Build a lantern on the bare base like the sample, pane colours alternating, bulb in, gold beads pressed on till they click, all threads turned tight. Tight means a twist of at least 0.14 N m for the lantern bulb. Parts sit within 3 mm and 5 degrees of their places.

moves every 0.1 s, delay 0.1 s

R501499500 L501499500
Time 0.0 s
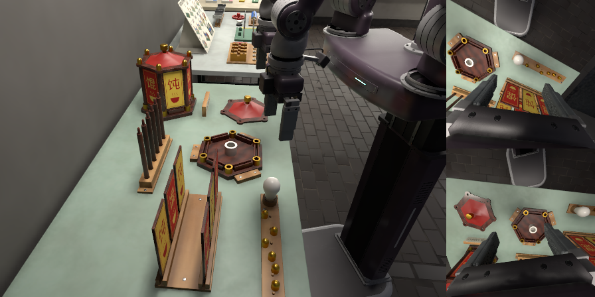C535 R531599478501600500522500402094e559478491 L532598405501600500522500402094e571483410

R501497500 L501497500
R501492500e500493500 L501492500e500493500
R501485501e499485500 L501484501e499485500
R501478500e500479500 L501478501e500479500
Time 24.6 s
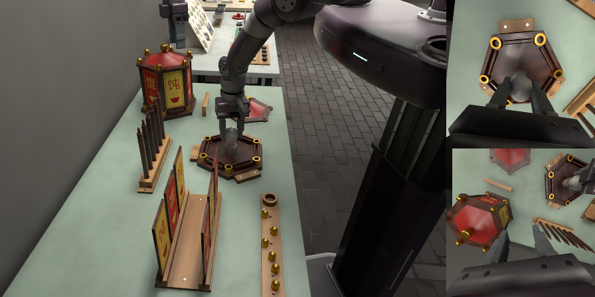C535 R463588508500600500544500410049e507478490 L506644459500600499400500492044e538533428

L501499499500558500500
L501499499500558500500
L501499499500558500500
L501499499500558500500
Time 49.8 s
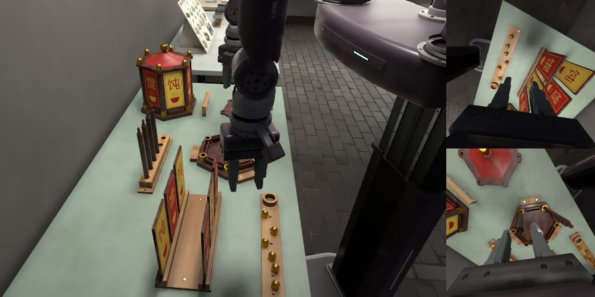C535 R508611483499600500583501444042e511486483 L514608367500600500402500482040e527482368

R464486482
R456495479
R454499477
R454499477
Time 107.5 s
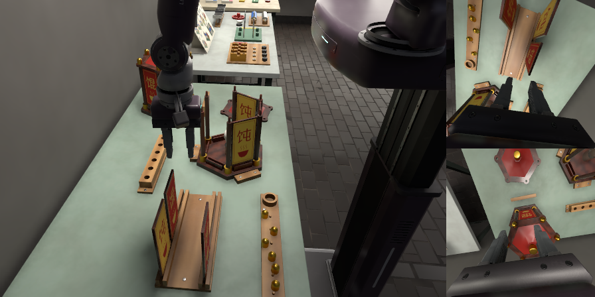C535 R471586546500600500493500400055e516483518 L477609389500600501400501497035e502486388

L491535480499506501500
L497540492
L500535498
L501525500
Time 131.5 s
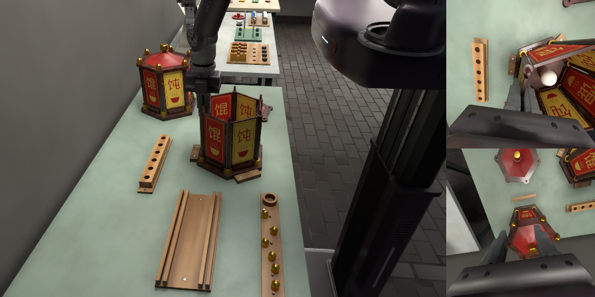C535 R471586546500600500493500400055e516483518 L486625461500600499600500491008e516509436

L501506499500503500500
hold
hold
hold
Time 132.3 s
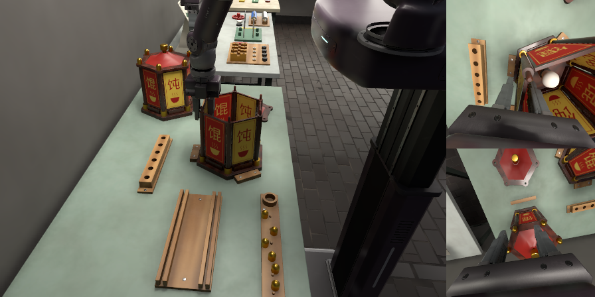C535 R475589546500600500487500401055e517482518 L486628461501600499599499488031e516513437

R543524490500516500500 L502463499
R543525490500517500500 L503453497500501500500
R543525490500517500500 L505455489500507500500
R543525490500517500500 L509463479500514499503
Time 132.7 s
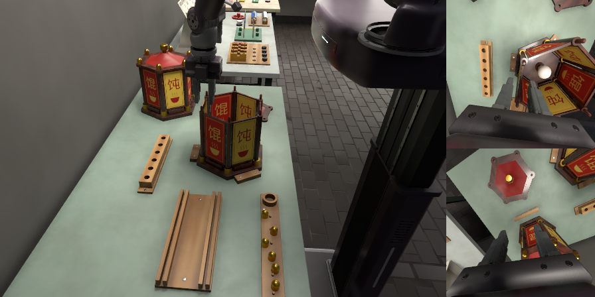C535 R493600542500600500463500407055e521482521 L486611461499600500599501486031e517499435

R542525489500516500500 L515475465499523499500
R541526490500516500500 L520486454499530500500
R539529491500515500500 L523491449499533500500
R535532492501513500500 L524492448499534500500
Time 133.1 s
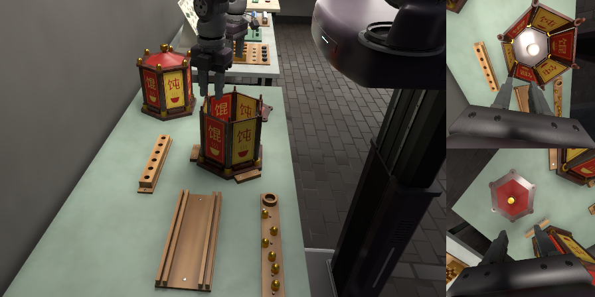C535 R511612539500600500441499419055e525486525 L493602445499600501587501451034e520484428

R529535493501511500500 L523493448499535500500
R522538495500509500500 L523493448499535499500
R515540496500506500500 L523493448499534499500
R509539497500503500500 L523493448499534500500
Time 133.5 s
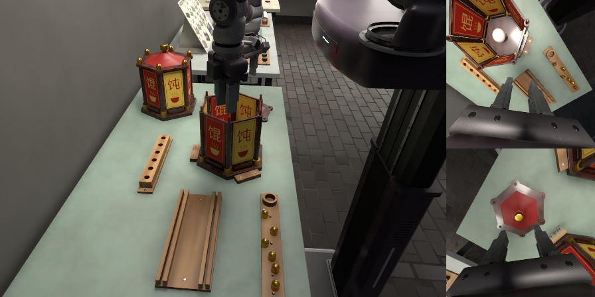C535 R522629537500600500429500429055e526499531 L504598424500600501552501414034e521475416

R505531498 L523493448499534500500
R502520499 L523494450499533500500
R500509499 L518495460499526500500
L513496473499518499500
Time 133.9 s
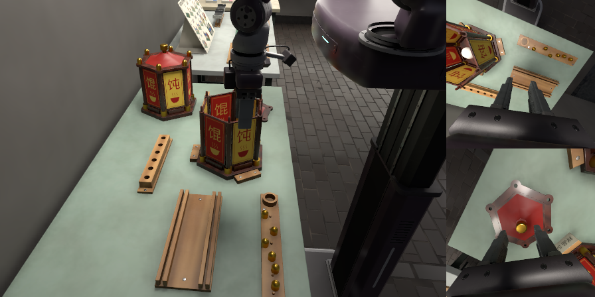C535 R524641536500600500428500430055e526513534 L514596404499600501505501400034e522469403

R501499499 L505497486499509499500
L502498495
hold
hold
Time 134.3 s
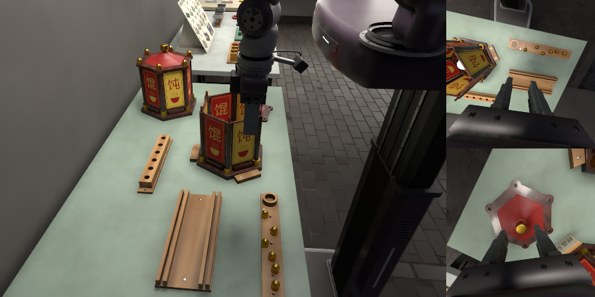C535 R524641536500600500428500430055e526514534 L516595399500600500494500400034e524468397

hold
R501499499
hold
L501499498
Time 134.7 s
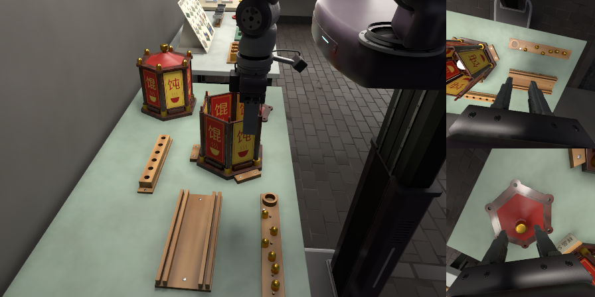C535 R524641536500600500428500430055e526514534 L516595399500600500494500400034e525468397

hold
hold
R500505499
R500512499500500500492
R499517499
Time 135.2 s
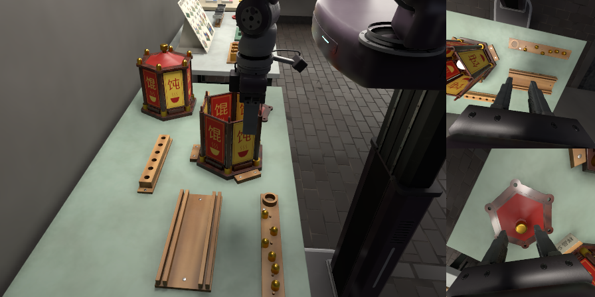C535 R524642536500600500428500430055e526515534 L516595399500600500494500400034e525468397

R500520498500500500495
R501518498
R501513499
R501506499
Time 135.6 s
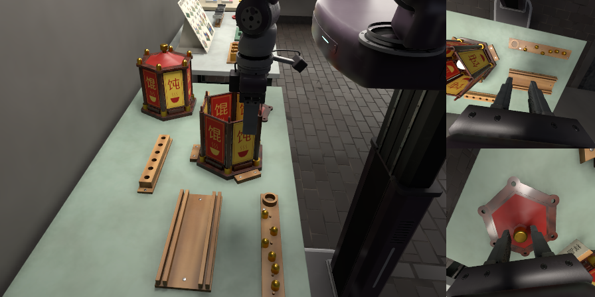C535 R523651536501600499428500430042e526523533 L516595399500600500494500400034e525468397

hold
hold
R501499499501500501460
R500499499501500501460
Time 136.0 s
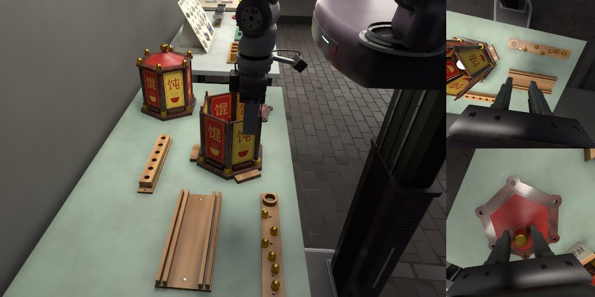C535 R524653536500600500428500430042e526525533 L516595399500600500494500400034e525468397

R500499500500500500473
hold
R501497499
R501489499 L501500499
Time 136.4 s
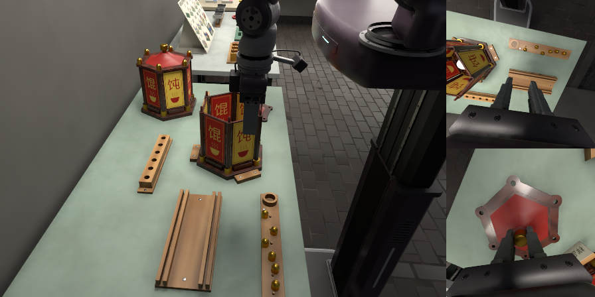C535 R523653536500600500428500430027e526525533 L516595399500600500494500400034e525468397

R501478499
R501466499
R501457498
R500452497500499500500
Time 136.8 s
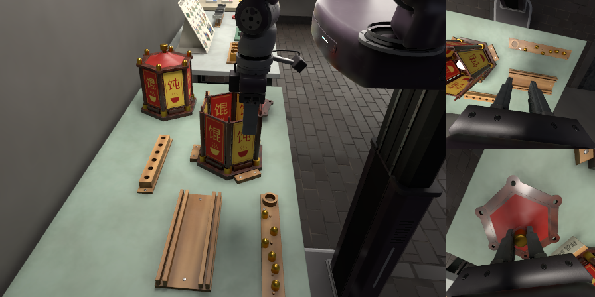C535 R523644536500600500428500430027e526517533 L516595399500600500494500400034e525468397

R500450495500498500500
R499450492500497500500
R498450488500495499500
R497450481499492499500e506454475
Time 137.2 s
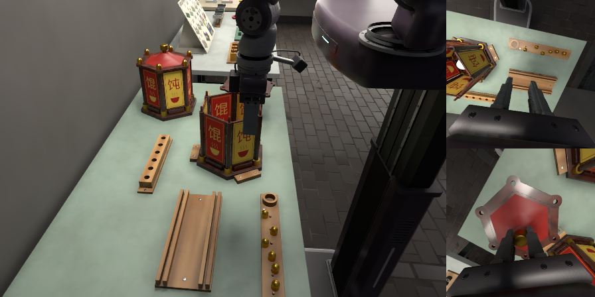C535 R523623534499600501430500428027e527496530 L516595399500600500494500400034e525468397

R495451475499488500500e509456467
R494453470500486500500e509458463
R493456466500485500500e508462462
R492467463499483499500e504472464
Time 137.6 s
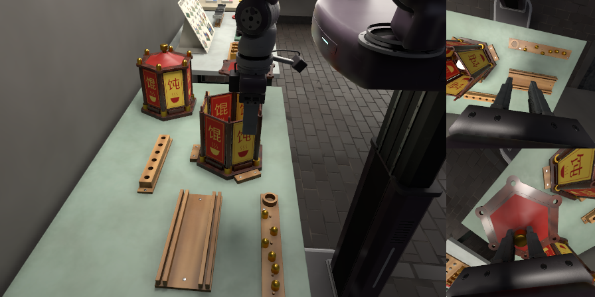C535 R521602525499600501443500418027e530476517 L516595399500600500494500400034e525468397

R492479462499482499500e500482467
R491489461499481500500
R491496461499481500500
R491499460500481500500
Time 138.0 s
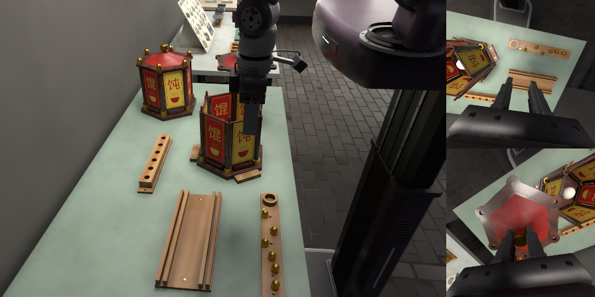C535 R517592509500600500466500406027e531467502 L516595399500600500494500400034e525468397

R492499460500482500500
R492499460499482500500
R492499460499481500500
R491499460499481501500
